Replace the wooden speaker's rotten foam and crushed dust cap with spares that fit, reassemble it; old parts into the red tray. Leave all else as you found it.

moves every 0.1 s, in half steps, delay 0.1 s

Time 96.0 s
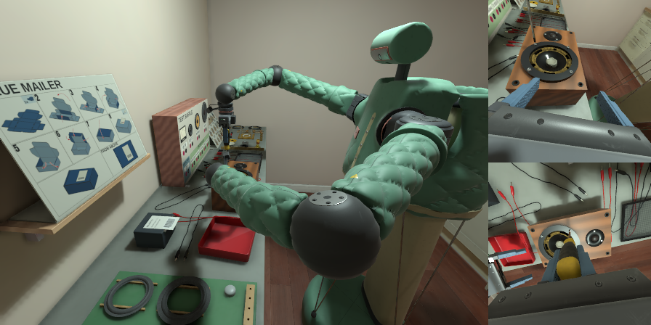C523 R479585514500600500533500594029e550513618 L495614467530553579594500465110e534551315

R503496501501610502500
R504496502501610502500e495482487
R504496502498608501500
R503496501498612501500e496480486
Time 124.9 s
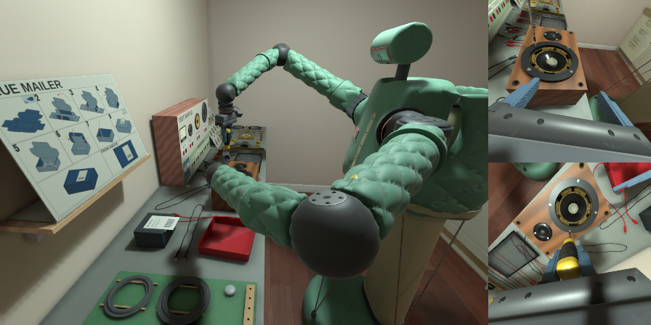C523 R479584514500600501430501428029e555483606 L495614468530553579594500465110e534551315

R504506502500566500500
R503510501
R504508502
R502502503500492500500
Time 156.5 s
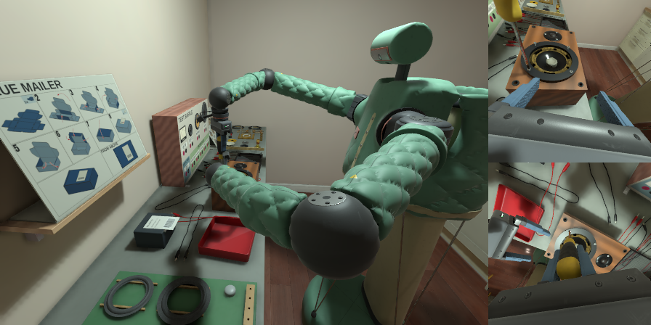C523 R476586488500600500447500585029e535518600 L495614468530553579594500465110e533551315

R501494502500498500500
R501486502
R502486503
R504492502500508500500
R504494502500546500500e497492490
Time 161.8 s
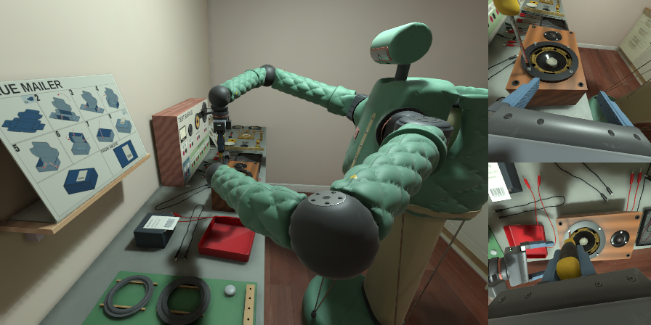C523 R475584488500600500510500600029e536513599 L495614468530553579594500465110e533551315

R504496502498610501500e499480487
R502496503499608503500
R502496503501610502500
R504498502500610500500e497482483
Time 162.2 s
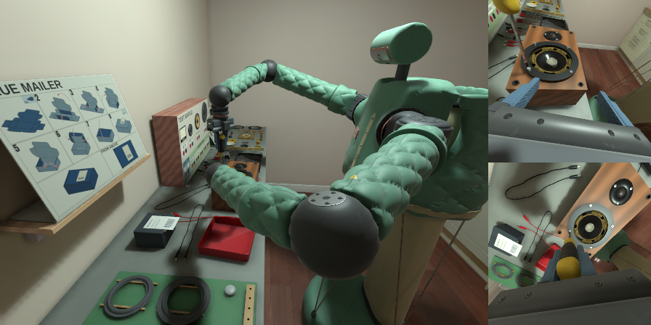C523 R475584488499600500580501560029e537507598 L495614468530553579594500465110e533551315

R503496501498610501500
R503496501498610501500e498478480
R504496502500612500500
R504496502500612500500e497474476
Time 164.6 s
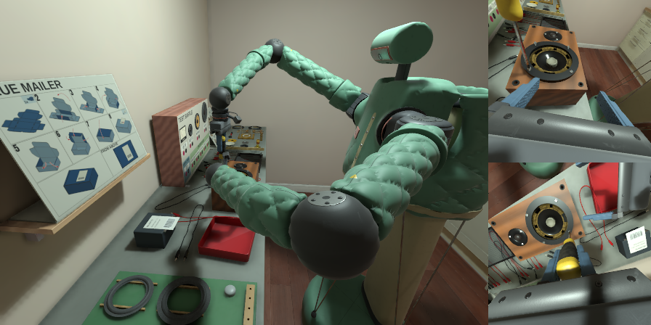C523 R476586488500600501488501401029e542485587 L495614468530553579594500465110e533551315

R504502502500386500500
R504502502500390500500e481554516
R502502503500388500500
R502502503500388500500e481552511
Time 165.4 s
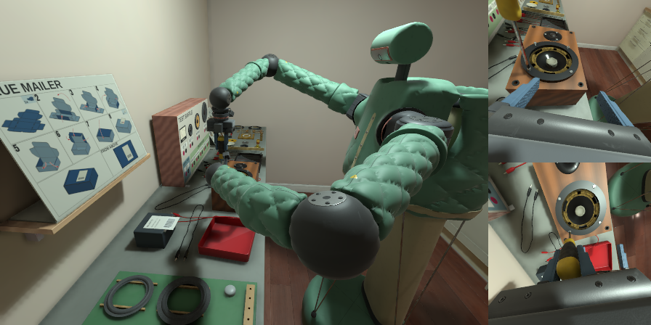C523 R476586488499600500600501499029e538502596 L495614468530553579594500465110e533551315

R503502501500386500500e483546503
R503502501500386500500
R503502501500388500500e486538499
R504502502500388500500
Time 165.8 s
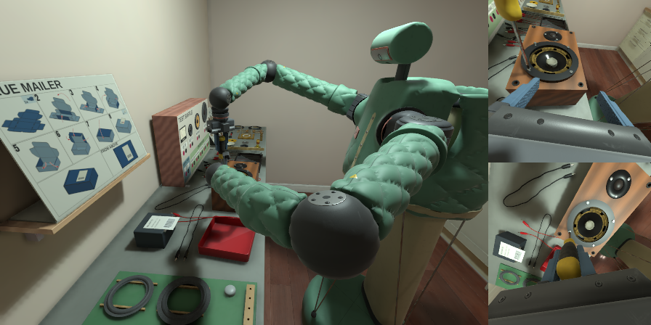C523 R475586488500600500567500574029e536509597 L495614468530553579594500465110e533551315

R504502502500388500500e487536498
R502502503499388498500
R501502502499386498500
R504502502500388500500e488538500
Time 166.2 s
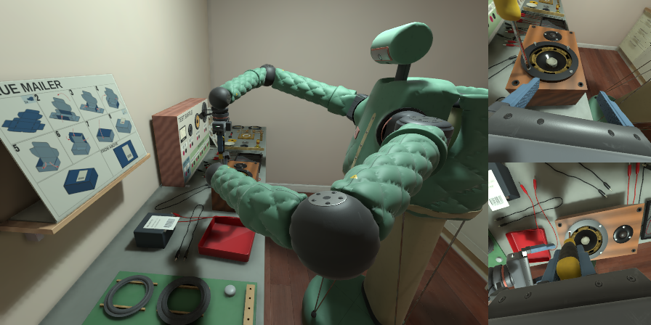C523 R475586488500600500490500599029e535515599 L495614468530553579594500465110e533551315

R504502502500400500500
R504502502500442500500
R503502501500480500500
hold
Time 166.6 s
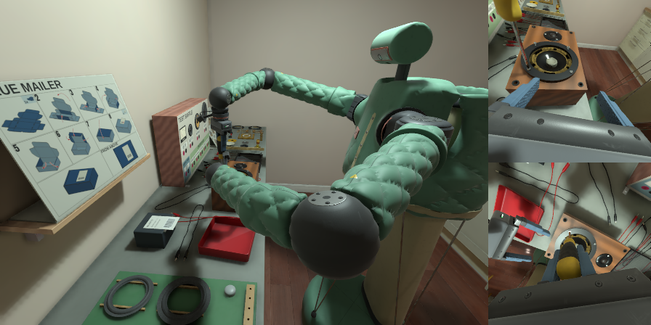C523 R476586488500600500447500585029e535517599 L495614468530553579594500465110e533551315

hold
R502490503
R502480503500504500500
R502480503500522500500e498492492
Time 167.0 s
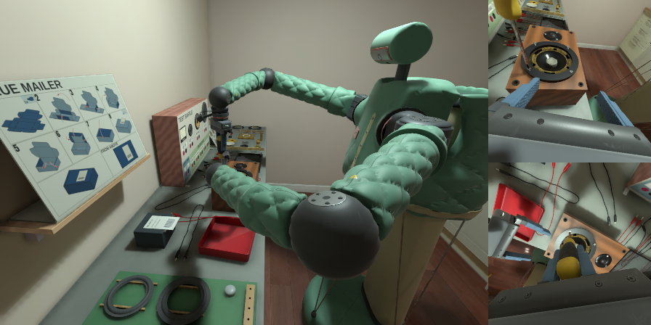C523 R475584488500600500448500585029e535517599 L495615468530553579594500465110e533551315

R505490501500546500500e497490490
R508494502498576501500e498490492
R510494501498598501500
R514496501500604500500e499486491
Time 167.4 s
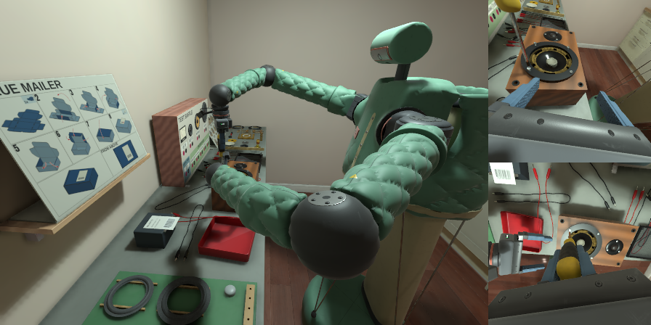C523 R476583488500600500489500599029e536513599 L495614468530553579594500465110e533551315

R518496499500604500500e500480488
R521494499500606500500e503474489
R522492501500604500500
R525492499498604501500
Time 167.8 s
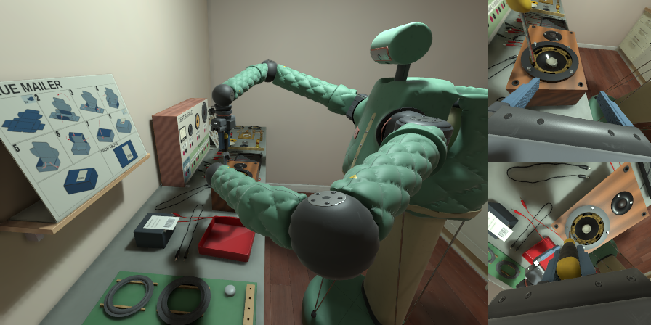C523 R480583488500600500563500578029e538507599 L495614468530553579594500465110e533551315

R527494498498604501500e504476491
R530496499500606500500e504470486
R530494499500602500500e504470484
R531496498500606500500e505470485
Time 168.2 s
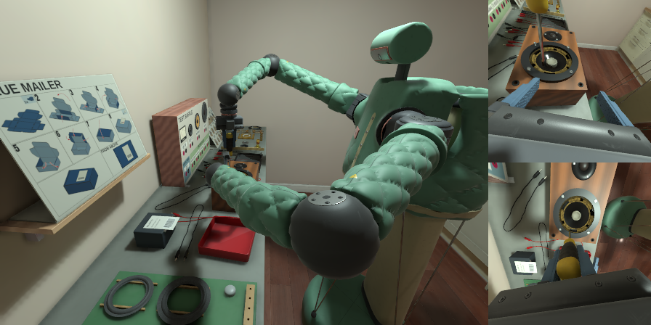C523 R485582487500600500599500510029e540500598 L495614468530553579594500465110e533551315

R531496498500606500500e504470484
R531496498500606500500e505468481
R530498499500606500500e507466480
R528498497500604500500e507464477
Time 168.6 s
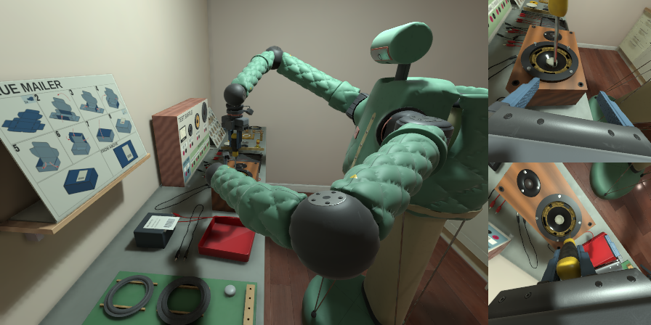C523 R492582486500600500569500428029e545488595 L495614468530553579594500465110e533551315

R528498497500604500500
R528498497500608500500
R527498498500610500500e508458467
R524500497501612502500
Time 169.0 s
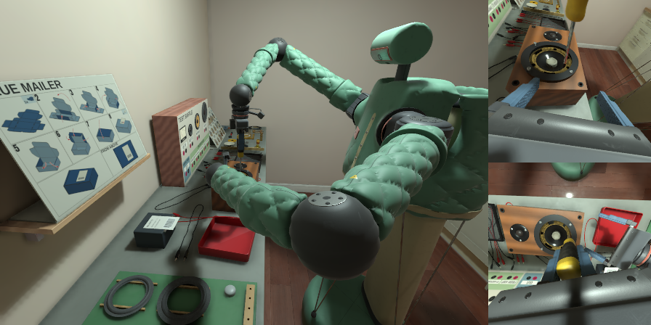C523 R497583485500600500496500400029e548478590 L495614468530553579594500465110e533551315

R522500498501612502500
R518498499500610500500e511458459
R514498501500610500500e512456453
R510498501500600500500e510460454
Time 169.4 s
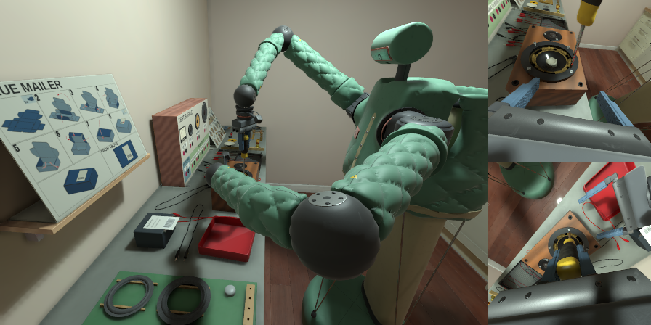C523 R501583484500600501430500429029e552468584 L495614468530553579594500465110e533551315

R505498501500578500500
R504496502500550500500
R504496502500524500500
hold
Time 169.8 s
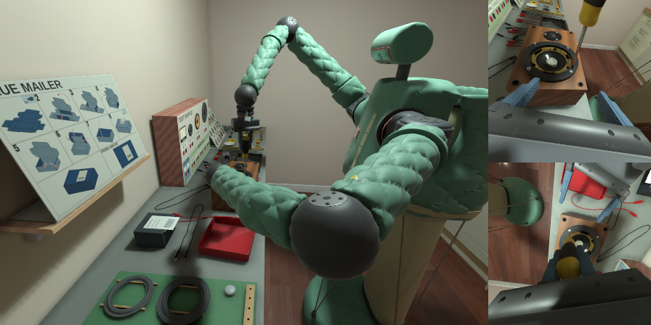C523 R502583484500600501404500473029e556459576 L495614468530553579594500465110e533551315

hold
hold
R503504501
R503510501
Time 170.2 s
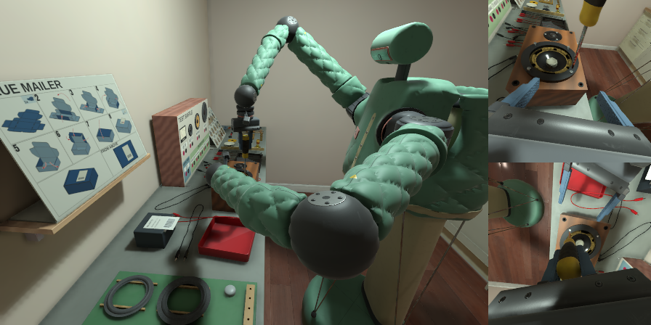C523 R502584484500600501404501473029e556460576 L495614468530553579594500465110e533551315

R503514501
R503516501498492501500
R504510502498452501500
R504504502500410500500
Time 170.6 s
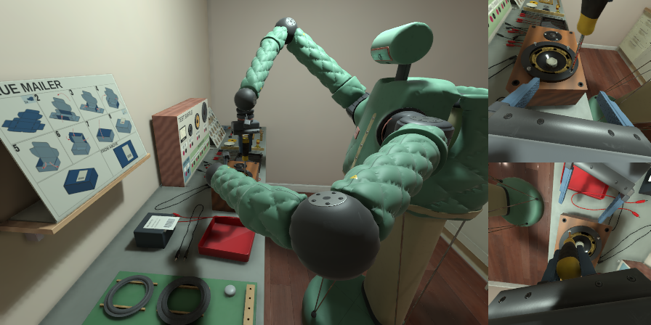C523 R502586484500600501409500458029e554463578 L495614467530553579594500465110e533551315

R502504503500392500500e464568542
R500504504499386498500
R502504503499384498500e469568537
R502504503500384500500
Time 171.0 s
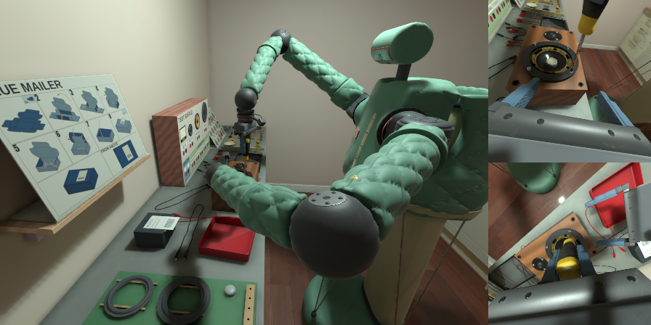C523 R501586484500600501461501408029e550472585 L495614468530553579594500465110e533551315

R504502502501386502500
R502502503500386500500e476558526
R502502503500384500500
R502502503500386500500e477556520
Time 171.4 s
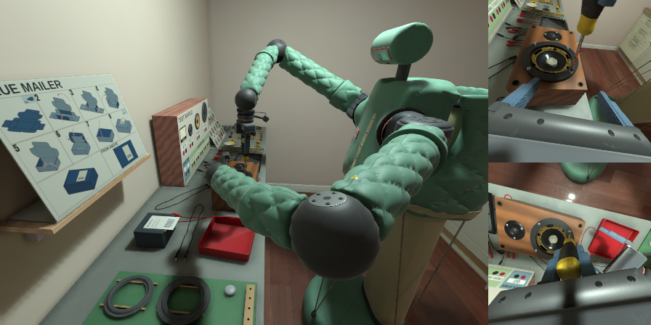C523 R502586484500600500544500410029e546483592 L495614468530553579594500465110e533552315

R502502503500386500500
R502502503500388500500e480554517
R502502503500386500500e481548511
R502502503500390500500
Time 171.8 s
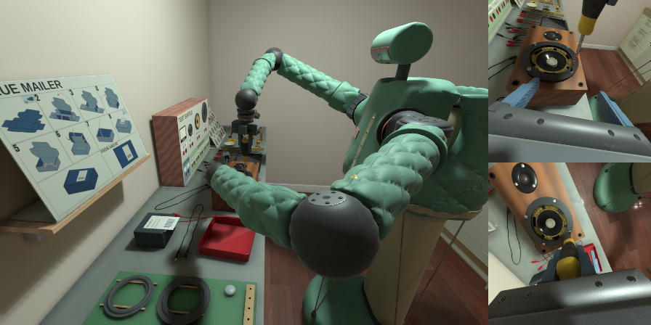C523 R502586484499600500599501486029e543494598 L495614468530553579594500465110e533551315

R501502502500394500500e482546506
R501502502500390500500
R501502502500390500500e485544506
R501502502500390500500
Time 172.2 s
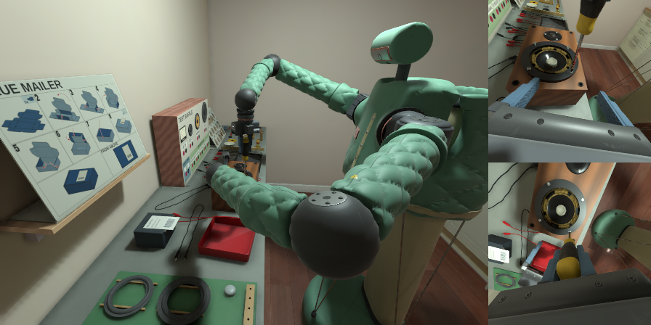C523 R501586484500600500578500563029e541502601 L495614468530553579594500465110e533552315

R501502502500392500500e484544505
R502502503498390501500e487540505
R502502503498392501500
R503502501500390500500e487538501
